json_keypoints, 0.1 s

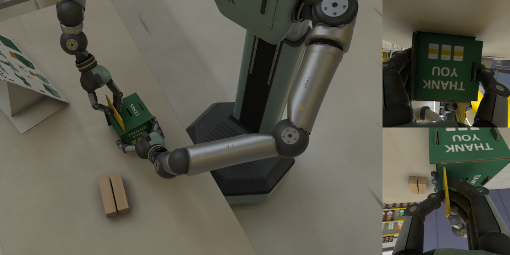R 555 -165 146, 8 60 -79, -98 20 5, 0, tips 0 -9 145, 23 7 146, 0 6 146, -23 5 146. L 538 -89 58, -23 -84 -49, 97 -26 -1, 109, tips 0 63 146, 23 -58 146, 0 -63 147, -23 -67 148. Camera 937 495 1198, -40 -35 -85, -66 75 0
{"right": {"points": [545.3, -237.9, 240.7, 564.5, -167.3, 145.1, 544.9, -163.3, 146.2], "thumb": [0.0, -8.6, 144.6], "index": [23.0, 6.7, 145.8], "middle": [0.0, 5.6, 146.1], "ring": [-23.0, 5.1, 146.3]}, "left": {"points": [565.1, 11.8, 116.6, 599.8, -105.8, 57.3, 475.5, -72.7, 58.6], "thumb": [0.0, 63.5, 145.6], "index": [23.0, -58.4, 146.3], "middle": [0.0, -62.9, 146.9], "ring": [-23.0, -67.2, 147.8]}}

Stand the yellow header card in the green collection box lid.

{"right": {"points": [545.6, -237.5, 239.8, 564.8, -167.2, 144.0, 544.7, -163.1, 145.1], "thumb": [0.0, 4.9, 137.6], "index": [23.0, -0.3, 142.8], "middle": [0.0, -3.8, 141.1], "ring": [-23.0, -2.9, 142.8]}, "left": {"points": [565.4, 11.8, 115.7, 592.5, -103.7, 56.1, 482.7, -74.4, 57.7], "thumb": [0.0, 56.0, 147.1], "index": [23.0, -53.9, 146.8], "middle": [0.0, -56.9, 148.4], "ring": [-23.0, -66.8, 147.9]}}
